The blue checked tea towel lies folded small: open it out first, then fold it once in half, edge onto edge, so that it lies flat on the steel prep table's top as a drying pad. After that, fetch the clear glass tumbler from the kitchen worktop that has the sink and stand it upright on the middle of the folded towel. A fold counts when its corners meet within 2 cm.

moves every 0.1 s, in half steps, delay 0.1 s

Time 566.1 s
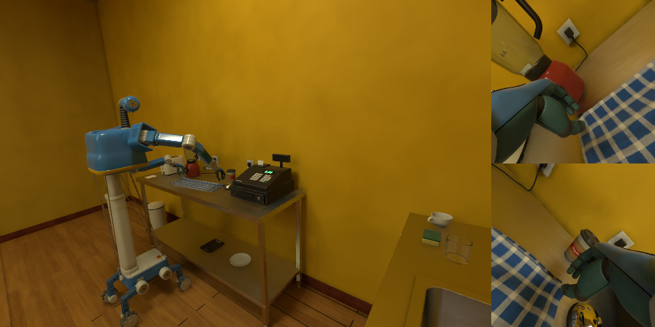C513 R434649756507599511556487582021t515529624i521564625m504565625e392551673 L324649824508599512447514416020t515471625i521435625m504436625e226615776

R498498505497530503500t500504500i500496500m500495500 L500502506504500499500t500495500i500504500m500505500
R496502506497536503500t500504500i500496500m500495500 L500504506503500497500t500495500i500504500m500505500
R498502505497538503500t500504500i500496500m500495500 L503502508503500497500t500495500i500504500m500505500
R497502503498536505500t500504500i500496500m500495500 L502502506504498499500t500495500i500504500m500506500
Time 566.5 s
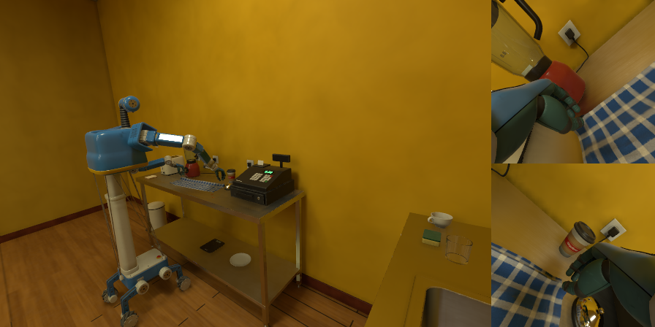C513 R434650757507599508574490567010t515534624i521559625m504558626e392552675 L325650826509599514447517417009t515465625i521440625m504442626e226614776

R499502503498536505500t500504500i500496500m500495500 L502502506504500499500t500495500i500504500m500505500
R498502505497536503500t500504500i500495500m500495500 L502504506503500497500t500495500i500505500m500505500
R498502505497536503500t500504500i500495500m500496500 L501502508503500497500t500495500i500505500
R497502503498536505500t500504500i500495500 L500502506504500499500i500505500
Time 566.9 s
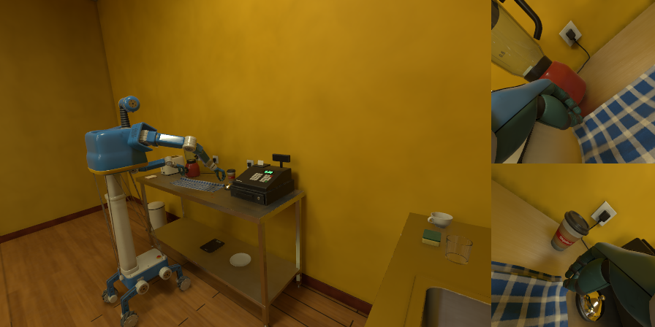C513 R434651758505600504590494544000t516539624i521554625m504552626e391554679 L327651827511598517448520417000t515459625i521445625m504448626e227615776

R499502503498536505500t500501500i500499500 L500502506504500499500t500496499i500502499m500502499
R499502504495536504500t500508497i500494497m500497498 L502504506503500497500t501487495i499508497m500505498
R499500504497534503500t501518493i499488495m500494497e492510543 L502502506503500497500t500494498i500503499m500502499
R499498503499526503500t503526488i498482492m500491495 L501500504504500499500i500502499
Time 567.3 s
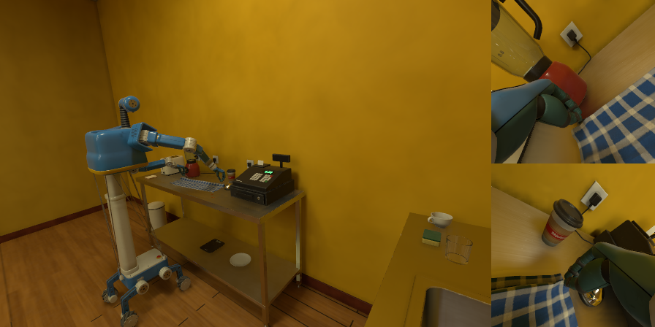C513 R434653759501600501598498518000t515542624i521551625m504550625e389558685 L327653829512597519448523418000t515456624i521447625m504450625e227615776

R498498501498518501500t502519492i499487494m500494497 L501500502t501497499
R496498501t502509496i499493497m500498499
R498496501500502500500t501500500i498499500m501501501
R497494499t500499500i499500500m501501501
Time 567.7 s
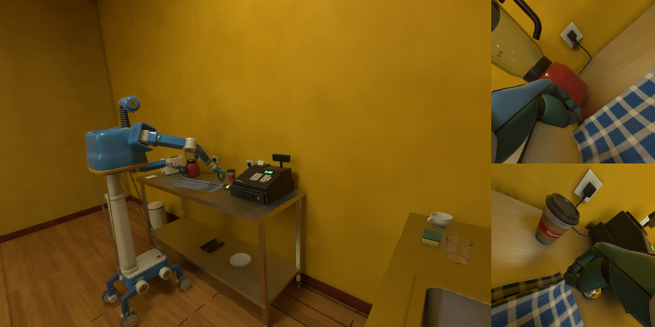C513 R435653759501600500600499507000t515544623i522551625m504548624e388558690 L328653829512597521448524418000t515457624i521447625m504450625e228615776

hold
Rt500501499
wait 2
R498498501 L496498501
hold
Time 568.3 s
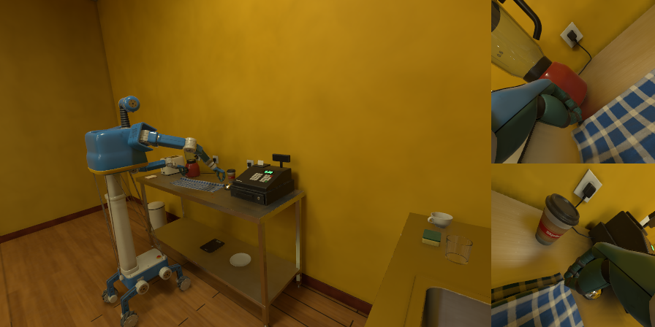C513 R435653759500600500600500507000t515542623i522552625m504549625e388558689 L328653829512597521448524418000t515457624i521447625m504450625e228615776

R498496501i500498499 L498498501
Rt500502500
hold
Ri499498500
R497498499500498500500t500501500i499500500m500502500 Lt500498499i500501499m500499499
R497498499500494500500t500493501i500507501m500508501 L497496499501500502500t500507500i500494500m500492500
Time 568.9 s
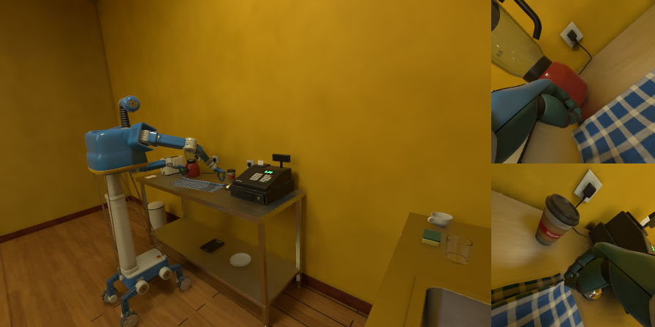C513 R435653759500600500600500507000t515542624i522552625m504549625e388558690 L328653830512597521448524418000t515457624i521447625m504450625e228615776

R497498497500486500500t500485501i500514501m500518501 L497498499502502506500t500514501i500488501m500480503
R497498497500478500500t500483501i500515501m500514500 L497498499503504509500t501515500i500484501m500486500
R499498496500470500500t500487500i499513499m500512499 L497498499505504513500t500515500i500488500m500488499
R497498499500466500500m500507500 L497498499504504518500
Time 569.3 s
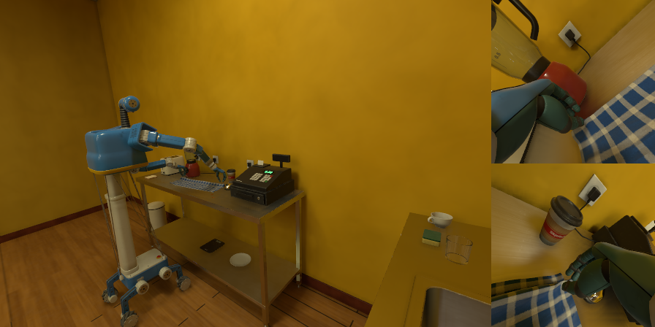C513 R435653759500600500599500517019t515530625i522563626m504563626e389558688 L328653830509597522446523419018t515468625i521436626m504435627e229614776

R499498496500464500500m500505500 L499500498504506518500m500496500
R497500497500462500500i500501500 L499500498504506518500t500502500
R497500497500462500500 L497500499504504518500
R497500499500464500500e502490495 L497498499504504518500
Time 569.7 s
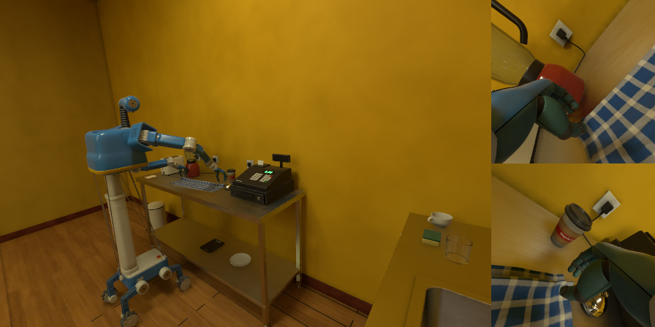C513 R435654759500600500590500543032t515523625i521570625m504570625e390556683 L327654830497597525440518422032t515477624i521430625m504430625e232613779

R497500499500464500500 L497498499506506517500
R497498499500464500500 L496500499504506518500
R497498497500462500500 L496500501504506518500
R495500498500464500500e501478521 L497500499504506518500
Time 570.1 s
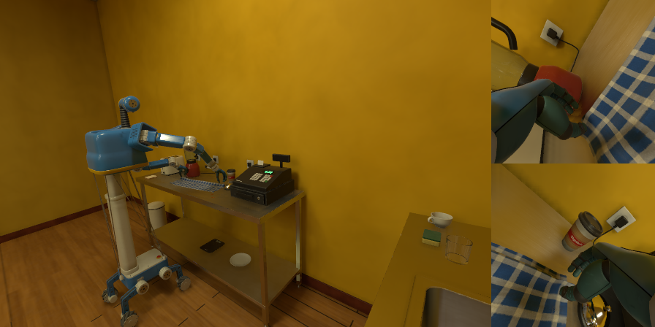C513 R435655758500600500577500563032t515523625i521570625m504570625e391554682 L327654830486595528436513425032t515477624i521429625m504430625e235612781

R495500498500468500500 L497500499505504515500
R498498501500474500500e498486524 L496500501504502511500
R498500501500480500500e498520494 L494504502501502508500
R493506498500484500500e496538476 L491508503502502506500
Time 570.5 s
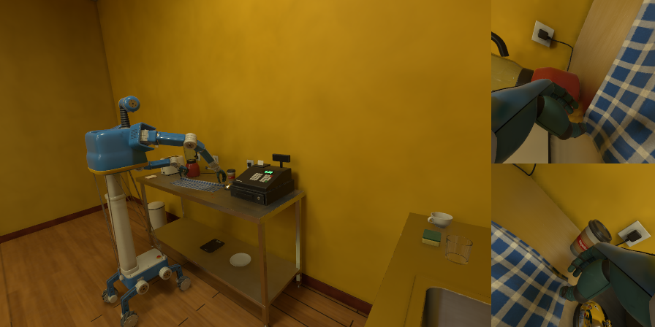C513 R435655758500600500557500582032t515523625i521570625m504570625e391550686 L326654830475591532432507427032t515477624i521429625m504430625e238610782

R494512494500488500500 L487512506502502506500
R496514495500492500500 L485516512
R496518499 L484520514
R494516502 L486518513502500499500
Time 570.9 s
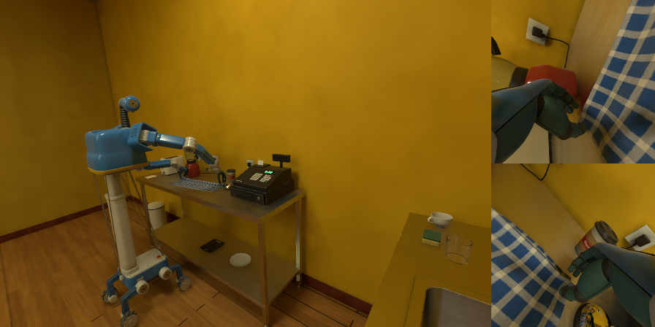C513 R435658758500600500549500587032t515523625i521570625m504570625e390558682 L324657831472590534430505428032t515477624i521429625m504430625e238610783

R494508502 L489512510
R497502499
L496500499
hold
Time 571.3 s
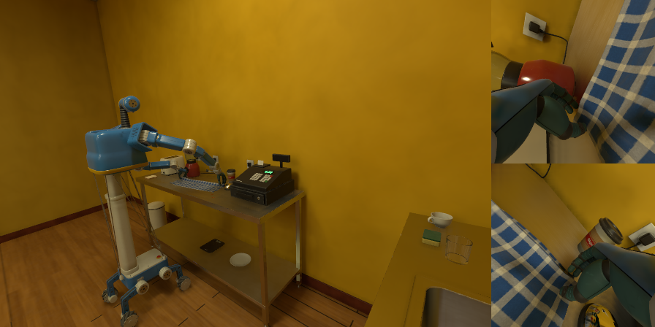C513 R435661758500600500549500587032t515523625i521570625m504570625e389561682 L322661834472590534430506428032t515477624i521429625m504430625e236610783

hold
hold
hold
hold
R494494500
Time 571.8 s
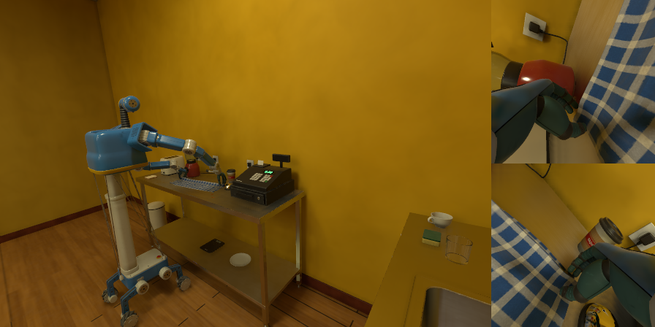C513 R435661758500600500549500587032t515523625i521570625m504570625e389561682 L322661834472590534430506428032t515477624i521429625m504430625e236610783

R492494501
hold
R496496499
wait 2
R497502499 L499502498
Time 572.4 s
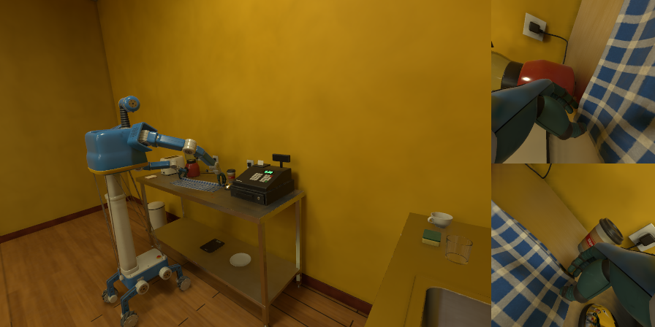C513 R435661758500600500549500587032t515523625i521570625m504570625e389560683 L322661834472590534430506428032t515477624i521429625m504430625e236610783

R497506499 L499508498497500499500
R496504499 L499506498
R497500499 L497502499
hold
